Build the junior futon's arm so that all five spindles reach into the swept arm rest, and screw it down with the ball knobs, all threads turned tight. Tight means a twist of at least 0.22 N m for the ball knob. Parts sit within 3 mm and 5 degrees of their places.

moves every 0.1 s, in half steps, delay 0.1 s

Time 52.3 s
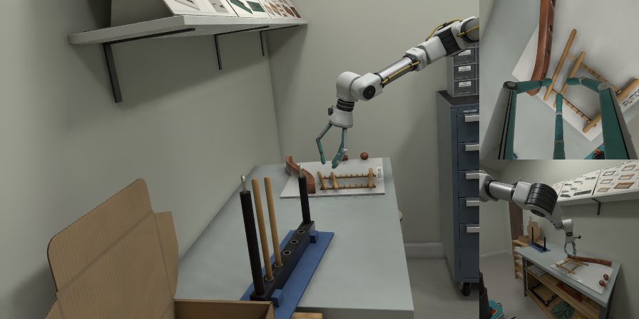C515 R567620642471595510593530480034t500477700i520512699m480512700e677524634

R500524516496506497500
hold
hold
hold
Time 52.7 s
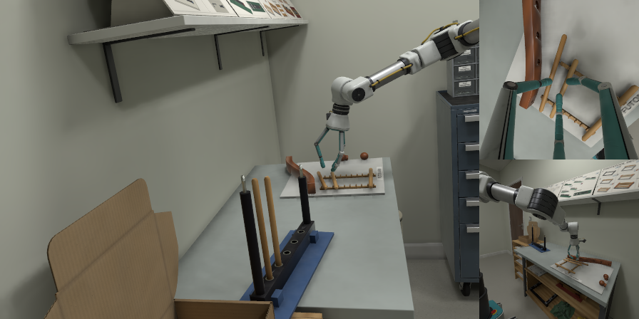C515 R568625648475597507593526473034t500477700i520512699m480512700e674527633

hold
R502494498500508500500
R500490498498516500500
R498486496494532501500
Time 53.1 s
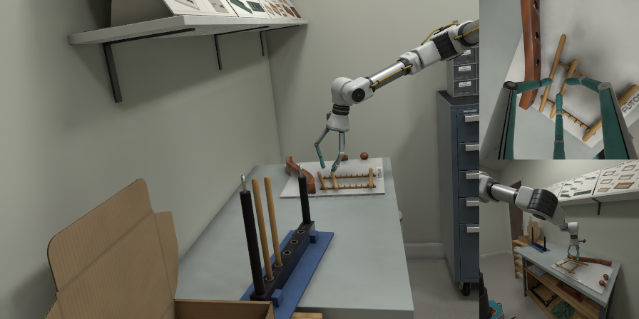C515 R568625648475597507592526472034t500477700i520512699m480512700e674527633

R494484497490548501500
R493484495486564502500
R491486495484574500500
R491486495484578500500
